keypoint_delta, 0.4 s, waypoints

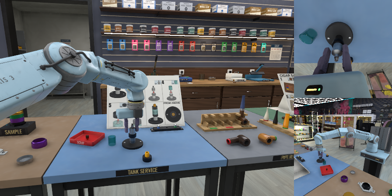R -47 277 701, -1 100 0, 94 1 34, 33. Camera 348, 0 20 98, 100 -1 0

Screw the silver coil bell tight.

R492500508531500468467500532
